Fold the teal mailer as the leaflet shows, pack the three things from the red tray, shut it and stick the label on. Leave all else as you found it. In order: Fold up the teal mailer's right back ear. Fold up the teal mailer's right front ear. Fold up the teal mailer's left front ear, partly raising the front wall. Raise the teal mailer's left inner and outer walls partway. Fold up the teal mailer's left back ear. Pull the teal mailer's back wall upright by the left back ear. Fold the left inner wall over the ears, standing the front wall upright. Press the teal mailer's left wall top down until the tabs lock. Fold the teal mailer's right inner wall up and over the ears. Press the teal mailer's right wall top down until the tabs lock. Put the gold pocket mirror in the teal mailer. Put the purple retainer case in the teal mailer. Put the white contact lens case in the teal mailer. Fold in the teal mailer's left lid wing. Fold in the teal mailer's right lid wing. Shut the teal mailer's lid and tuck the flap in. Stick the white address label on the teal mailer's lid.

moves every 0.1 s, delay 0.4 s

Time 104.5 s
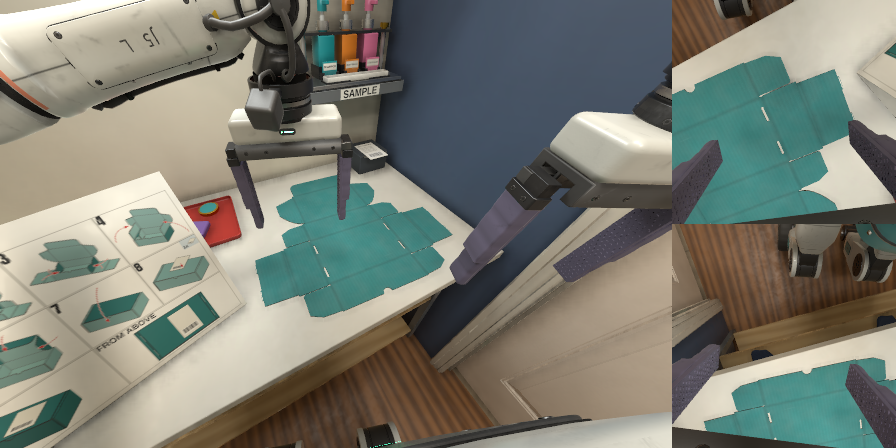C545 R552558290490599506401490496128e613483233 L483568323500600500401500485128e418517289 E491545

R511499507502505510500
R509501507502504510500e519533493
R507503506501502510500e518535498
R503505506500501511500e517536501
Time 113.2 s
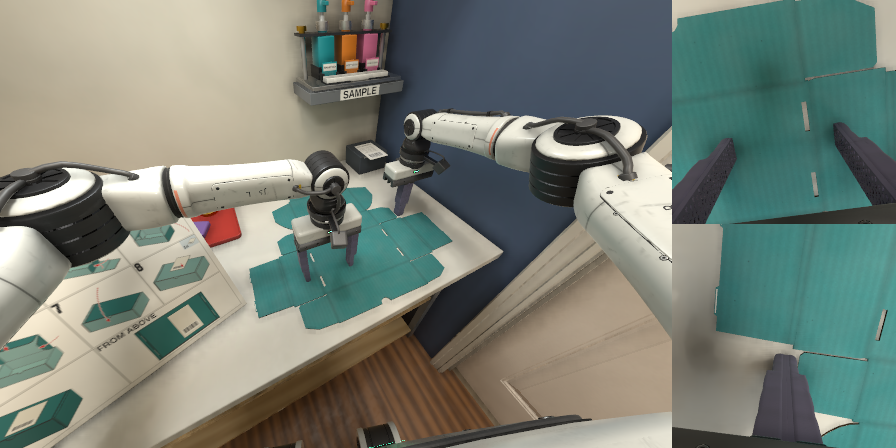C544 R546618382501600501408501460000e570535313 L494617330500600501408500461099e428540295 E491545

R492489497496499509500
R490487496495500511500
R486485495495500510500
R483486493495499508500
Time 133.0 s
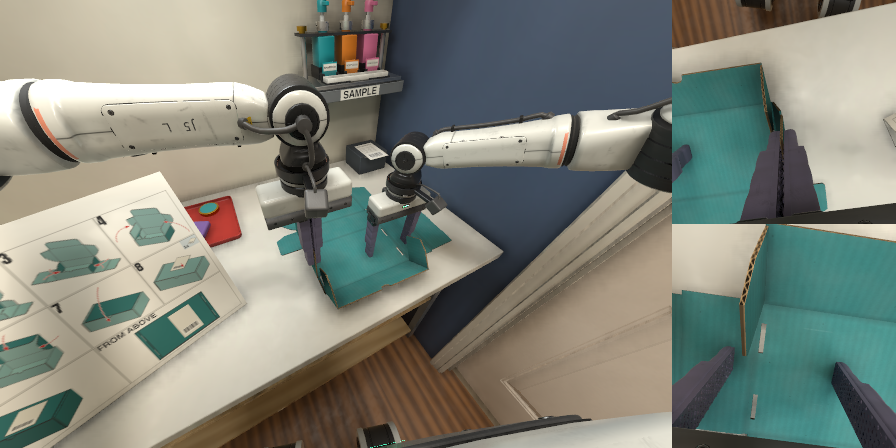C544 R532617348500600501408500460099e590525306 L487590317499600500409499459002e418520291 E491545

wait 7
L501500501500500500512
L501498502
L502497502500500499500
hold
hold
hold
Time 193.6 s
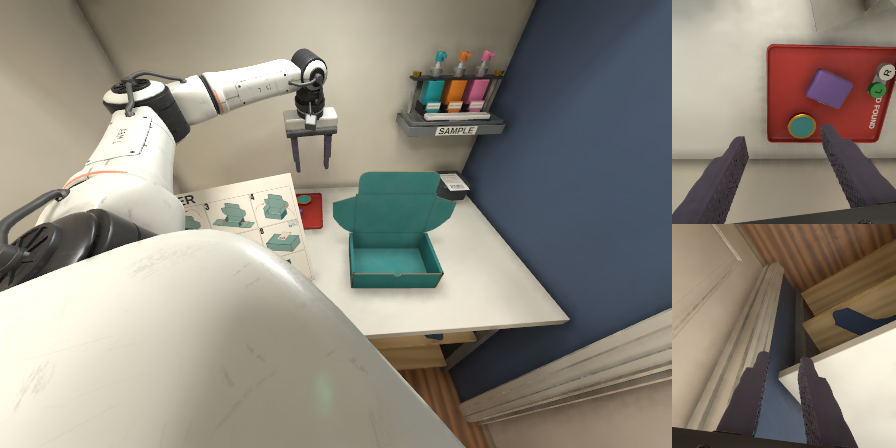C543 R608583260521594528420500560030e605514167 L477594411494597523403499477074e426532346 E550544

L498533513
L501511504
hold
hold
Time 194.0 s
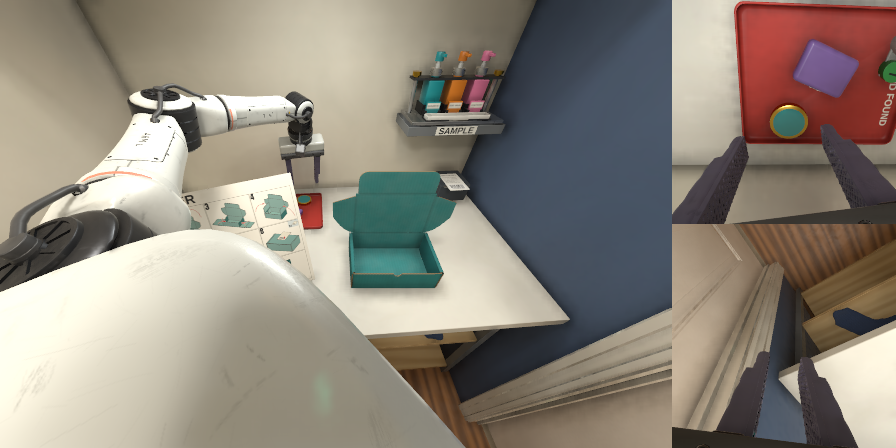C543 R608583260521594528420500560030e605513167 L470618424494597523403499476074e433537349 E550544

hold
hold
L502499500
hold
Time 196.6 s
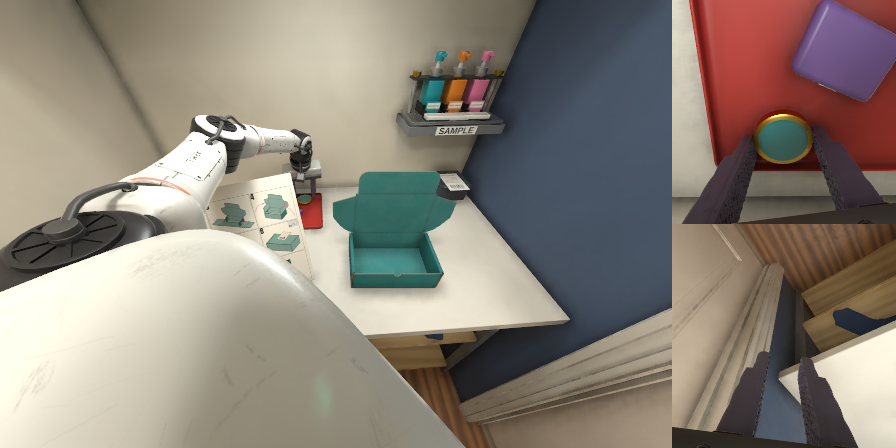C543 R608583260521594528420500560030e605513167 L467637432494597523403500477057e444545351 E550544

L499481500
L500494500
L500500500
hold
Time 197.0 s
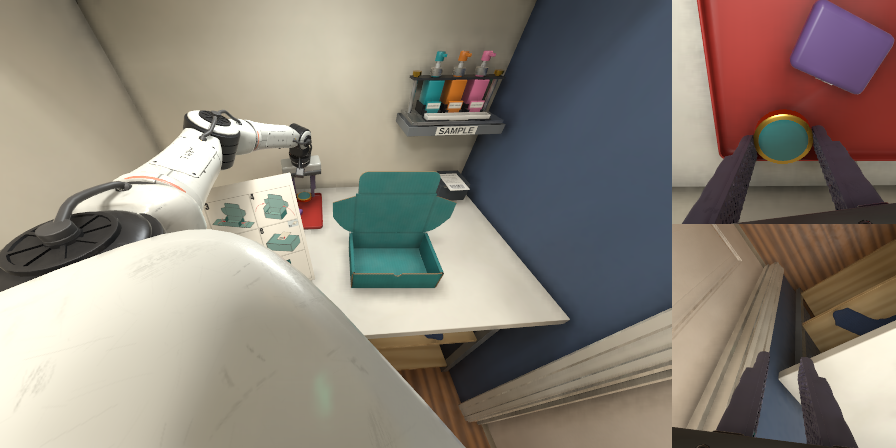C543 R608583260521594528420500560030e605513167 L467630432494597523403500477057e440541351 E550544

L501496498
Re500500501 L504476491e486485497
L508455481
L512450469
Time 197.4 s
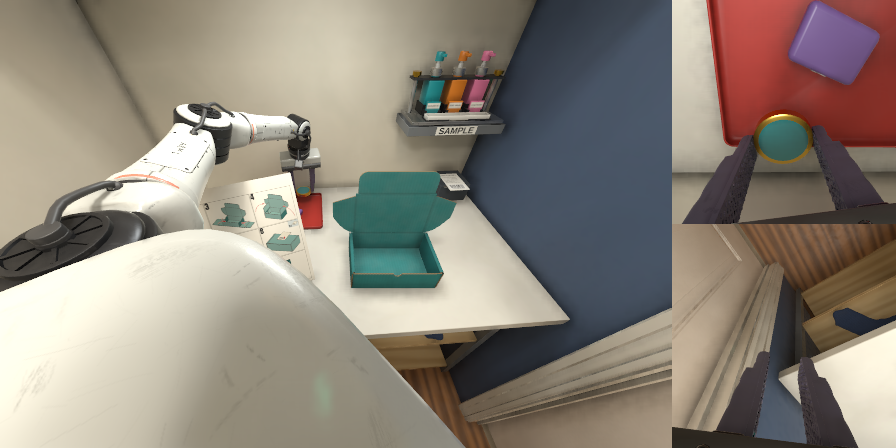C543 R608583260521594528420500560030e604513167 L467627432494597523403500477057e440540351 E550544

L515454461
L517457458
L518459456499501500500
L519460454499503500500
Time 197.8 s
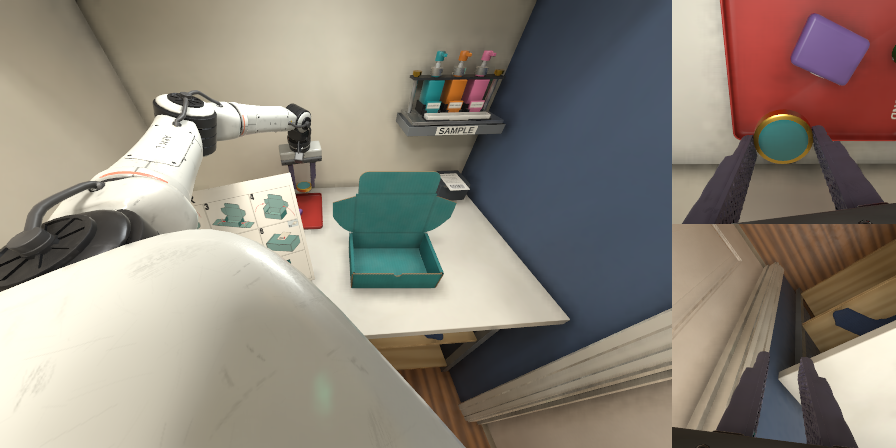C543 R608583260521594528420500560030e605514167 L470614426495597524403500477057e430534348 E550544

L519461453499503501500
L519464452499502501500
L519467450499503500500
L519471448498503500500
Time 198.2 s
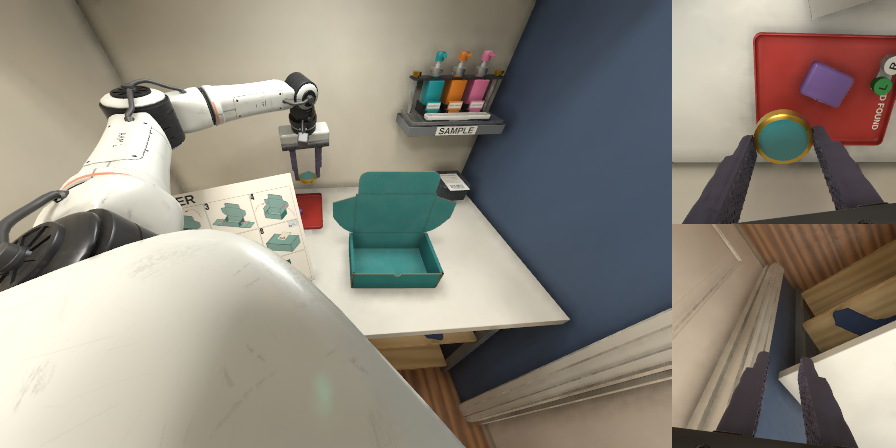C543 R608583260521594528420500560030e605514167 L477595407495597525402501478057e421532344 E550544

L520476445498503500500e507489502
L520484442499503500500e508487502
L520493441499503500500
L522505442498503501500
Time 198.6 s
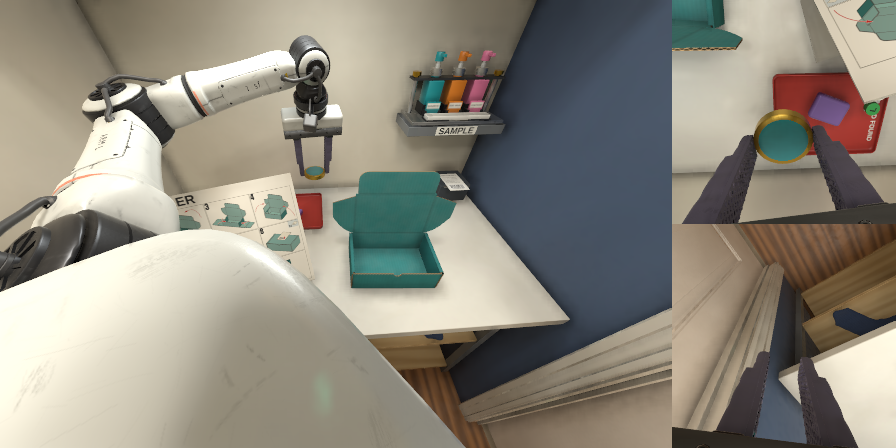C543 R608583260521594528420500560030e605514167 L486579385496597525402501482057e420531343 E550544

L526516447498503501500
L537524460498503500500
L548529475498503499500e547485511
L554532492499503499500
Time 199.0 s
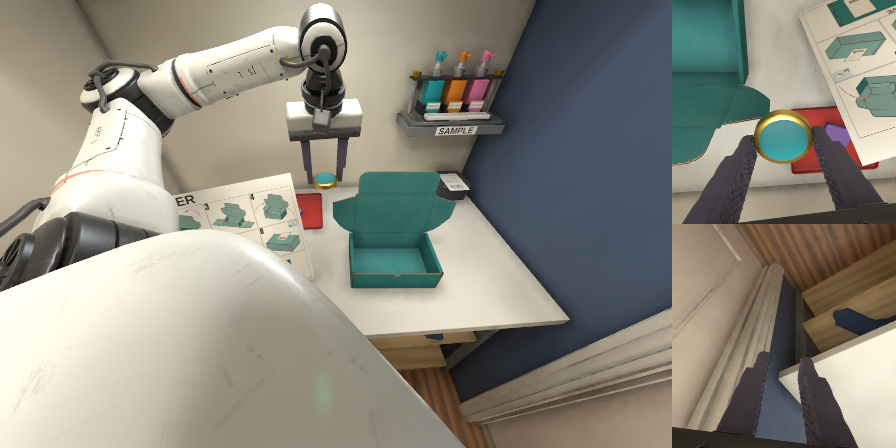C543 R608583260521594528420500560030e605514167 L494573360497597526401500486057e425525345 E550544

L555532504499503499500
L554532512499503499500
L554532517500503499500
L552535518500503499500
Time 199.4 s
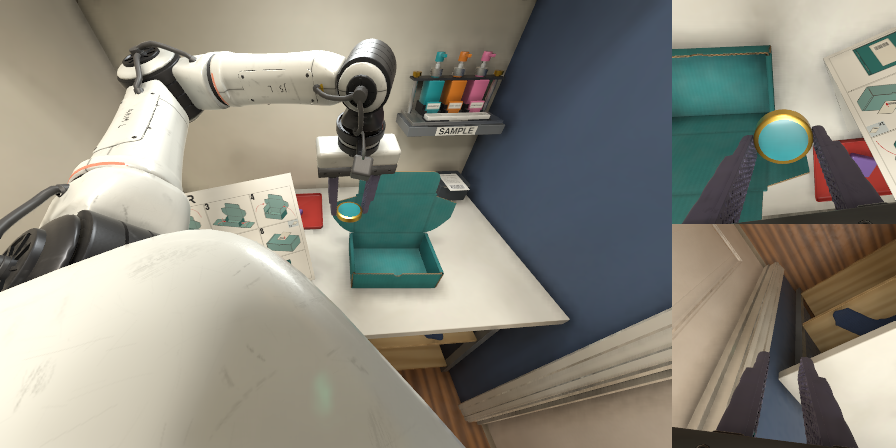C543 R608583260521594528420500560030e605513167 L511584346497597525400499490057e444520349 E550544

L547540517500503499500e544514497
L538548516500503499500
L528555514500504499500
L515561511
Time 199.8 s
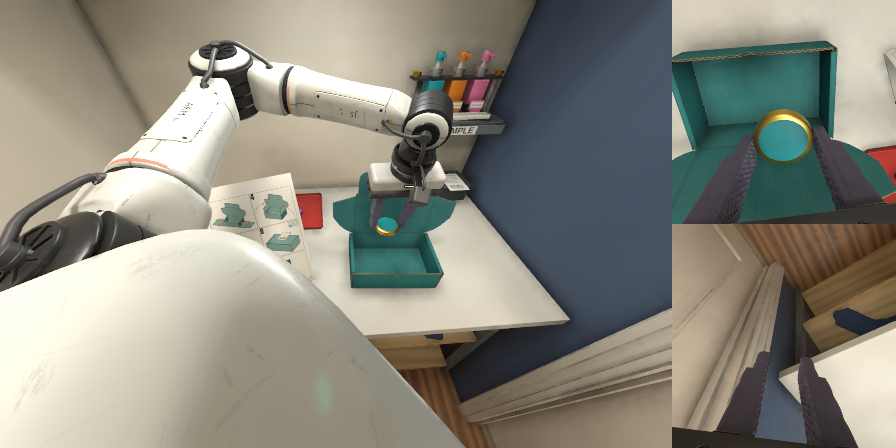C543 R608583260521594528420500560030e605513167 L535598352498597524400499494057e466523350 E550544

L506561508500502499500
L502546505500502499500
L501527502
L500515501
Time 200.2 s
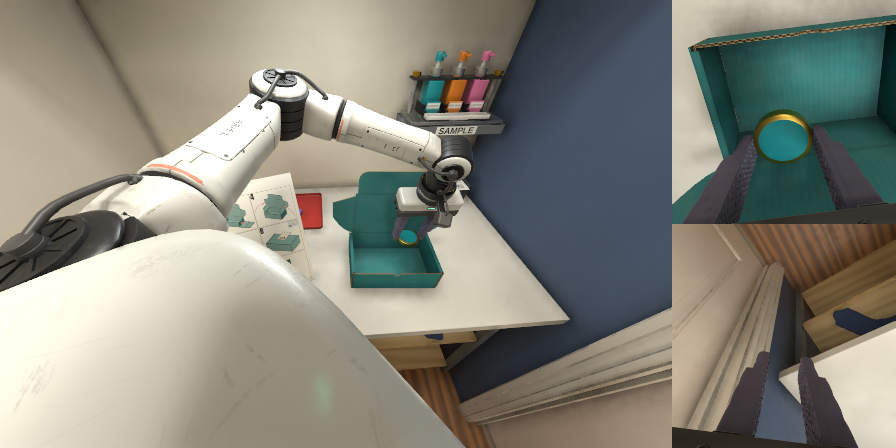C543 R608583260521594528420500560030e604513167 L549619359499597524400499499057e479533349 E550544

L500509500500500500514
L500505500
hold
hold
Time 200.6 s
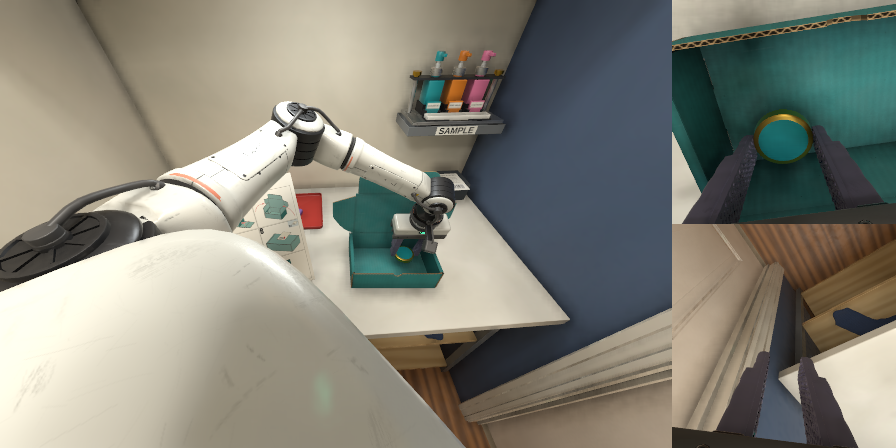C543 R608583260521594528420500560030e605513167 L550636361500597524400500500057e481541348 E550544

hold
hold
hold
hold
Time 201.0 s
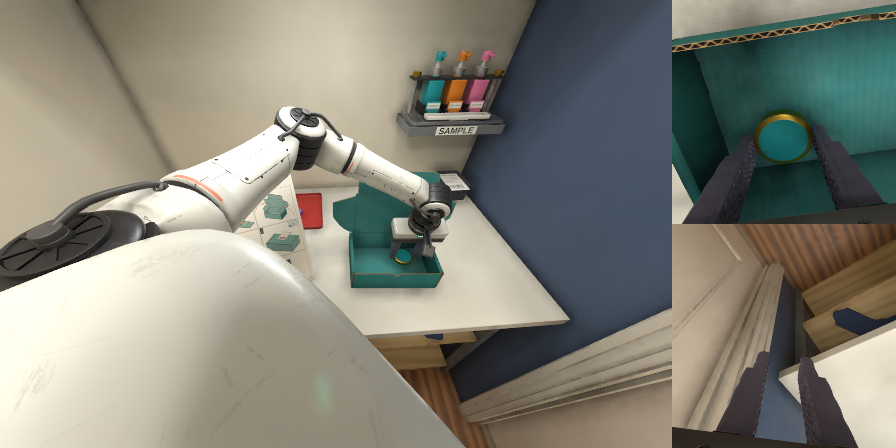C543 R608583260521594528420500560030e605513167 L550638361500597524400500500057e482541348 E550544

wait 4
L499500500
hold
L499500501
hold
hold
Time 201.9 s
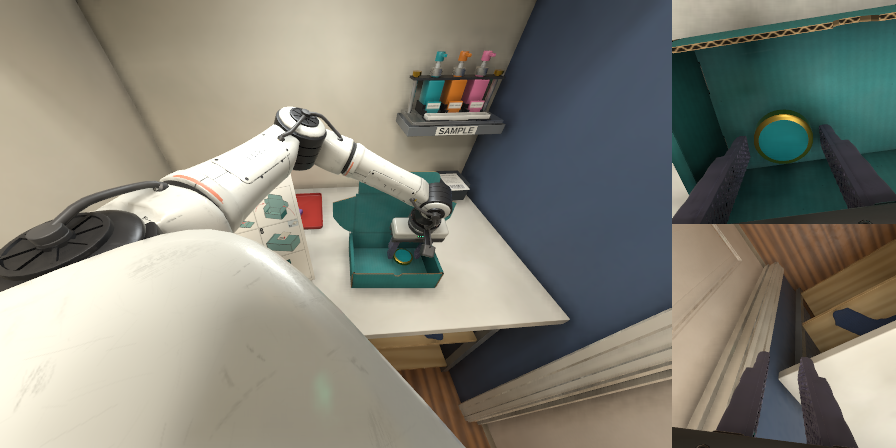C543 R608583260521594528420500560030e605513167 L550638361500597524400500500071e481541348 E550544

L500488498
L499474496500499500503
L492459493499495499500e486477504
L482449490499490499500e478472505
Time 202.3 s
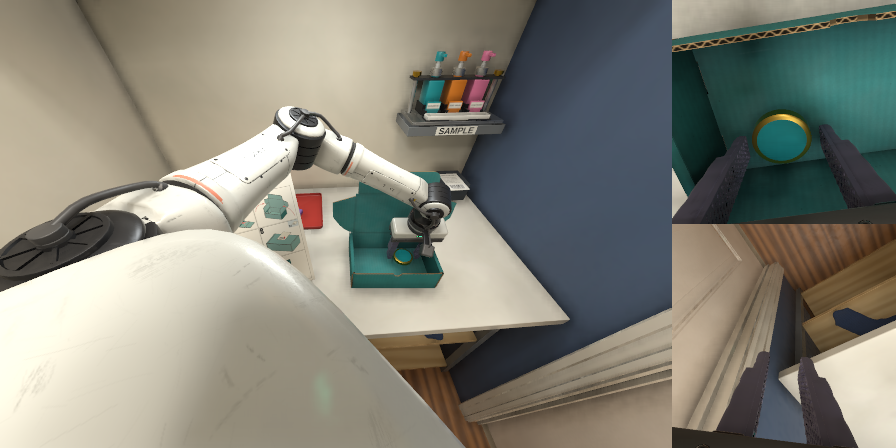C543 R608583260521594528420500560030e605513167 L550638361500597524400500500071e481541348 E550544

L473447487499488500500e473471504
L468449485498488500500
L465451485498488500500
L464451485498488499500
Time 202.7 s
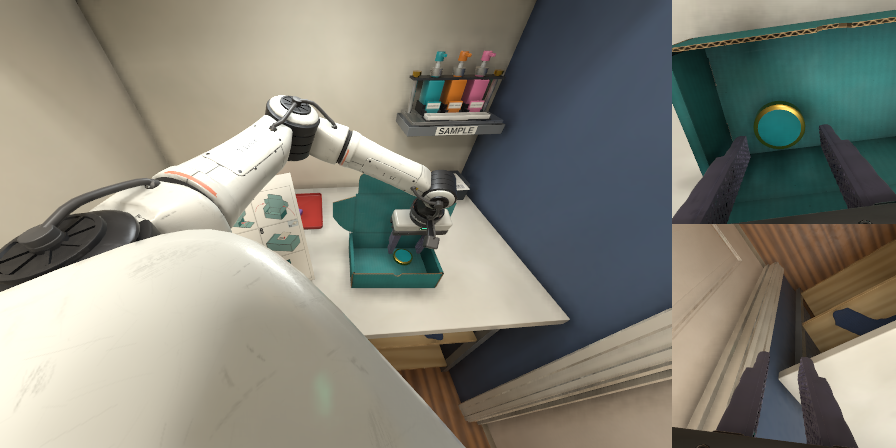C543 R608583260521594528420500560030e605514167 L546621358500597524400501493074e475532350 E550544

L463452486498488500500
L462452487498488500500
L460453492498488500500
L457455498498488500500
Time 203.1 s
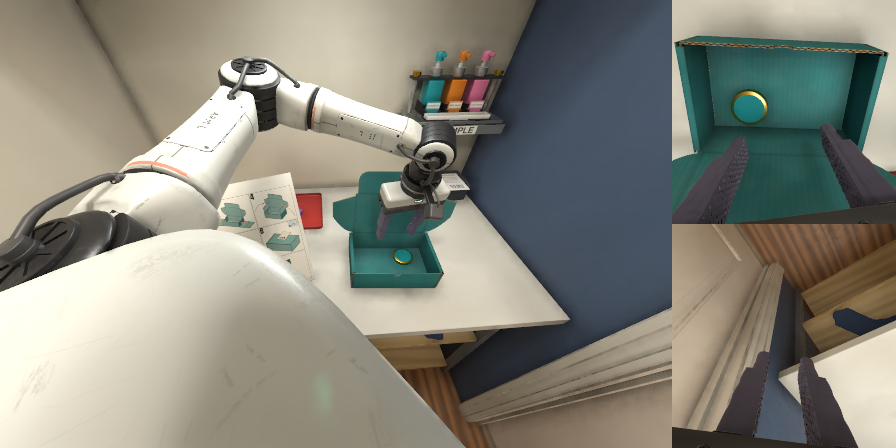C543 R608583260521594528420500560030e605513167 L533601352497598522403502477074e459522351 E550544

L455460508498488500500
L454465518498488500500e462502491
L454473529498488500500
L456481539498487500500
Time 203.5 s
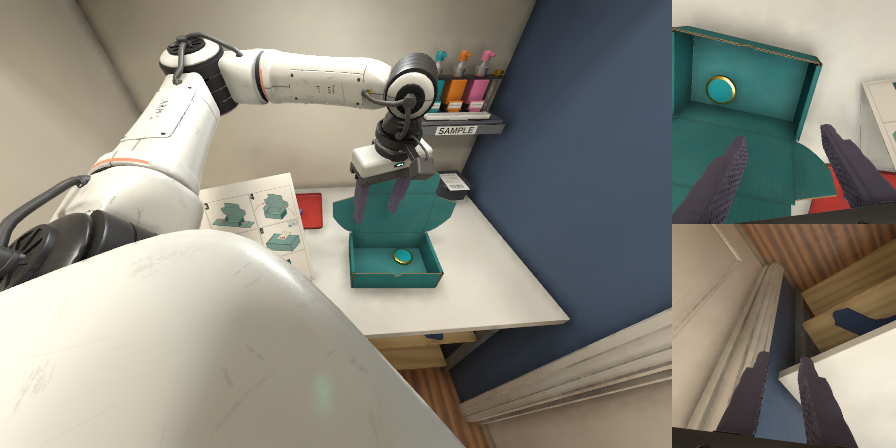C543 R608583260521594528420500560030e604514167 L516580348496598519408504460074e443519349 E550544

L460490547498487500500
L464497551499488500500
L466503553499488500500
L467508554499488500500
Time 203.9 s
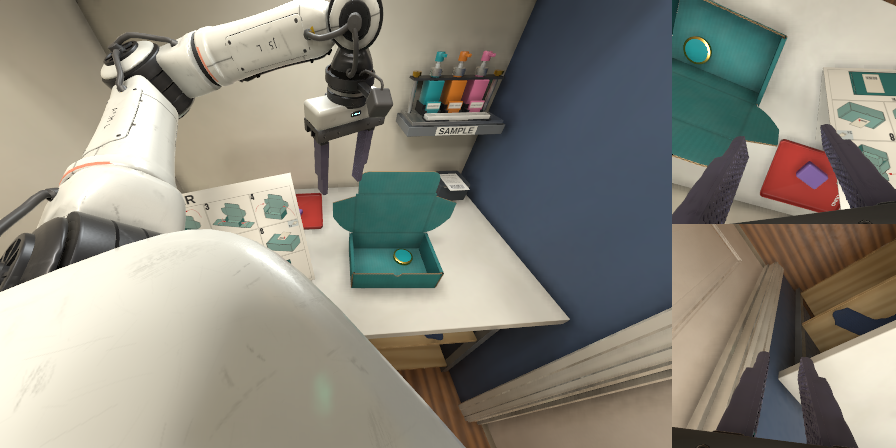C543 R608583260521594528420500560030e605514167 L496566358494599515417504444074e427523345 E550544

L468515553500488500500
L469522551500488500500e498502499
L471531546500488500500
L474540540500488500500
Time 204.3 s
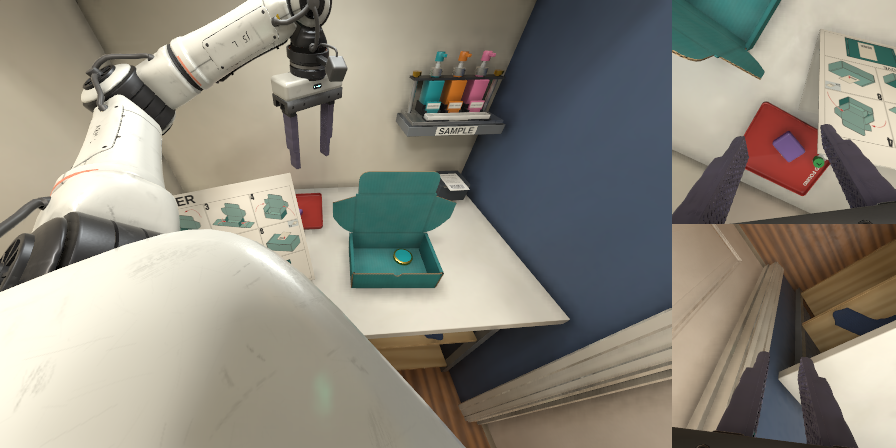C543 R608583260521594528420500560030e605514167 L480565380493599510429503429074e422527344 E550544

L479551529500488500500
L485558519500488499500
L488561512500488499500
L490562509500488499500
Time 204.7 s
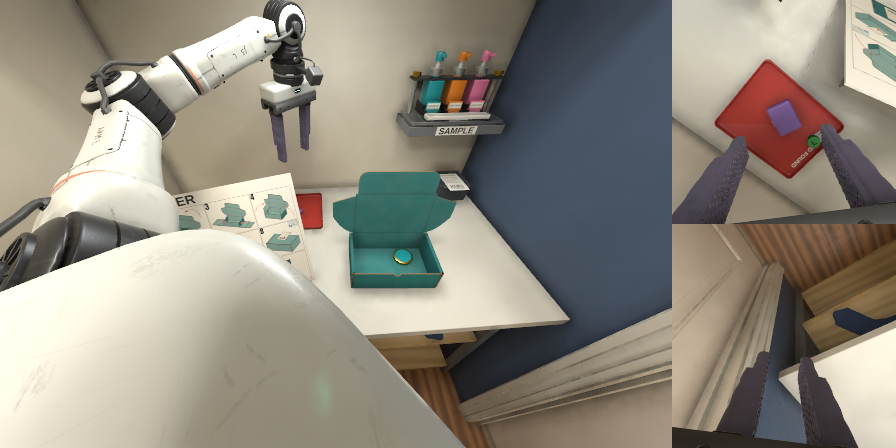C543 R608583260521594528420500560030e605514167 L467576401493599507443502418074e422529344 E550544

L492562506499488499500
L494557504499489499500
L496535503
L498511501
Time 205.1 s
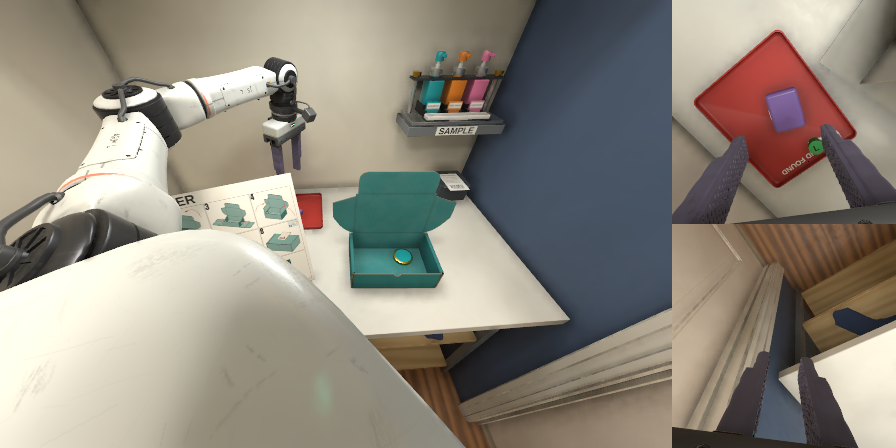C543 R608583260521594528420500560030e605514167 L460605409493600504462500408074e422534345 E550544

hold
hold
hold
L500500501500499500500
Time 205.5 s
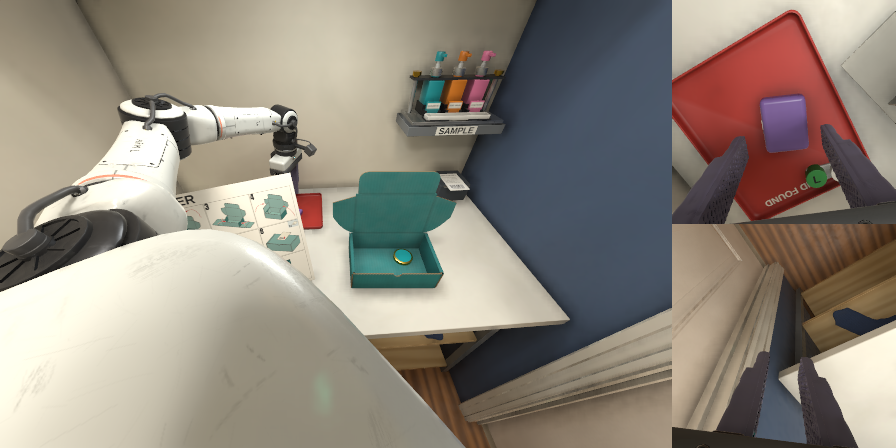C543 R608583260521594528420500560030e605514167 L458621410493600501471499404074e425537346 E550544

L499509499500500500500
L497526497500503500500e501503501
L496535498500504500496e504505502
L497532500e507505503
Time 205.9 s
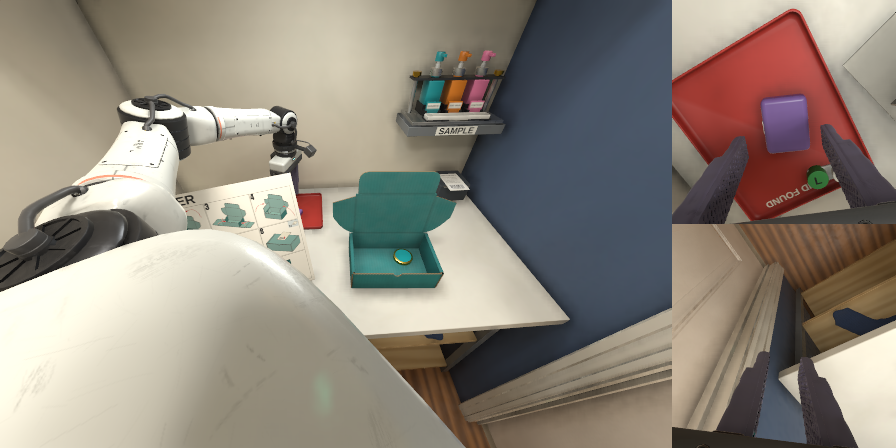C543 R608583260521594528420500560030e605514167 L459621410493600502472500404074e425537346 E550544

L499523500
L499514500
L499508500
hold
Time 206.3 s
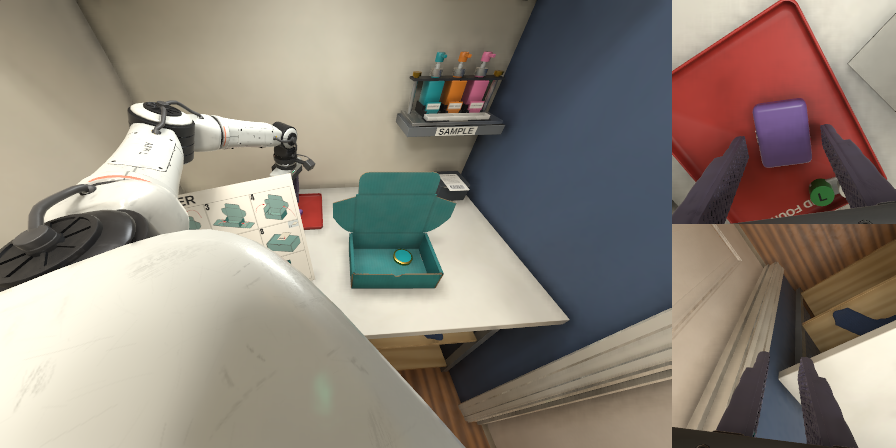C543 R608583260521594528420500560030e605514167 L457635409493600502468500405074e427539347 E550544

hold
L500499500500500500496
hold
L500500500500500500496
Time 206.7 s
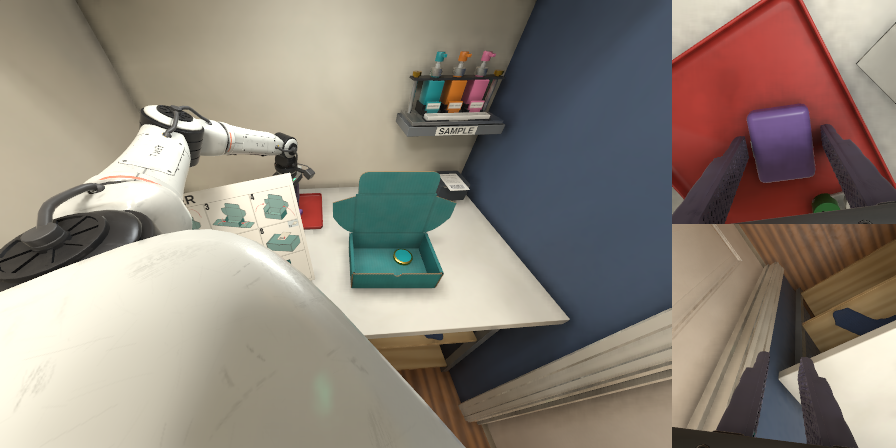C543 R608583260521594528420500560030e605514167 L457638409493600502468500405071e428540347 E550544

hold
L500500500500500500496
hold
L500500500500500500496
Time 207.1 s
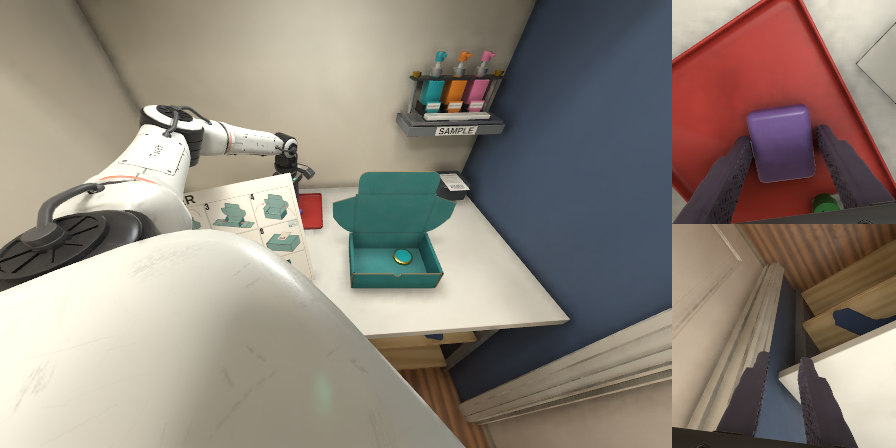C543 R608583260521594528420500560030e605514167 L457638409493600502468500405063e428540347 E550544

hold
L500499500500500500496
L500494500
L500487500
L500478500
L501473500
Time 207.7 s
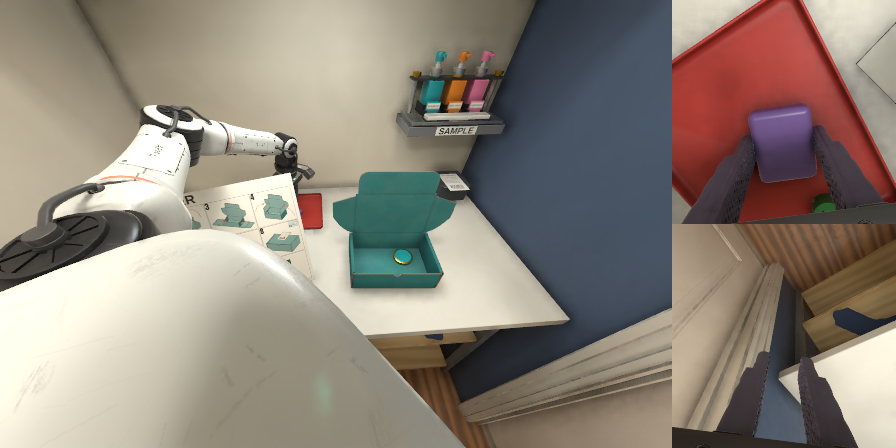C543 R608583260521594528420500560030e605514167 L457638409493600502468500405057e428540347 E550544

L500481500
hold
hold
hold
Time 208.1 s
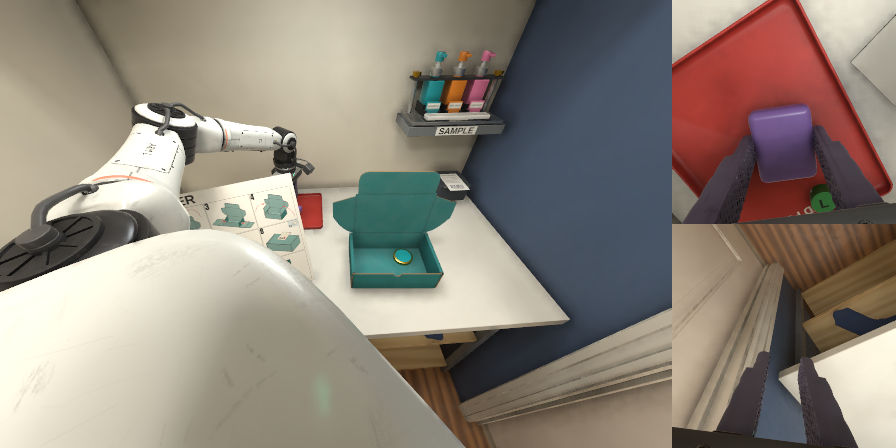C543 R608583260521594528420500560030e605514167 L457631409494600502468500405057e425538346 E550544

L510474498
L520448495
L531442491
L539449488
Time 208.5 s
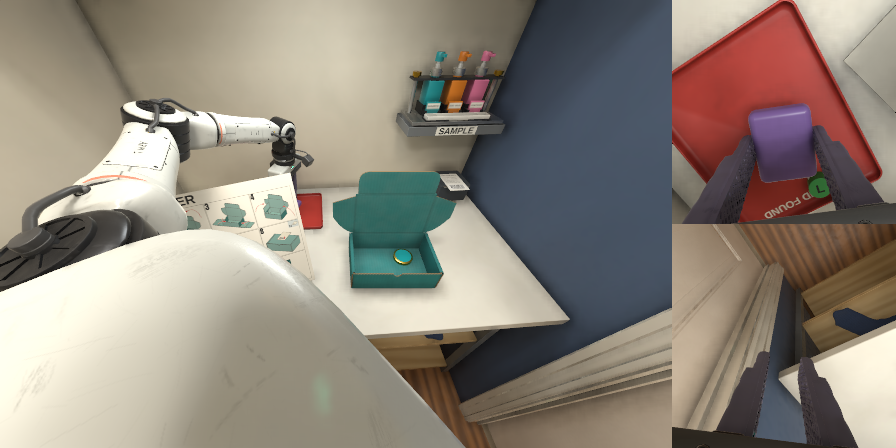C543 R608583260521594528420500560030e605514167 L457628409493600502468500405057e425538346 E550544

L544452486e519481506
L543454482
L538456471
L530461459500501500500
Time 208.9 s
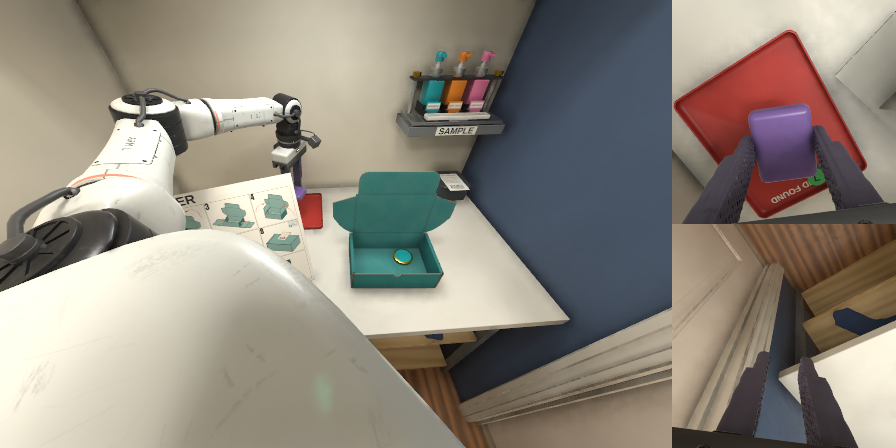C543 R608583260521594528420500560030e605514167 L468607406494600503468501405057e426533347 E550543

L518469449499509500500
L509479441499518500500
L504489436499522500500
L506499436498523500500
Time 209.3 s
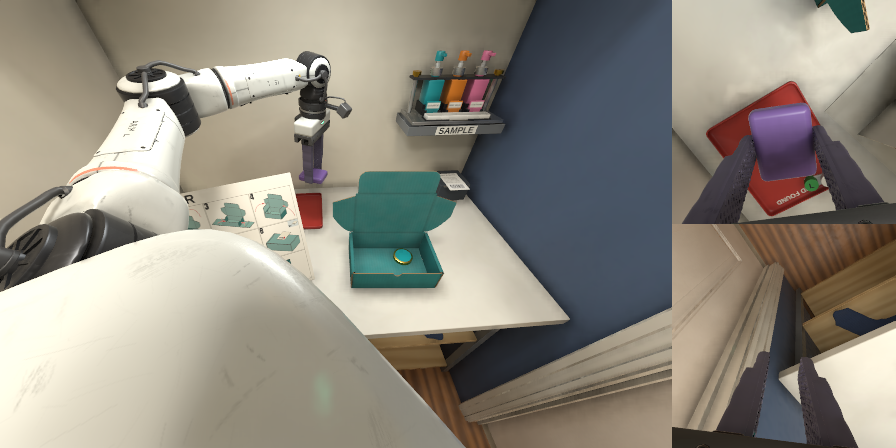C543 R608583260521594528420500560030e604513167 L485587395493600503468501405057e430526347 E550544

L520512444498524500500
L535523455498524500500e518492507
L546532470498523500500e532487511
L551539484499523500500e542492513
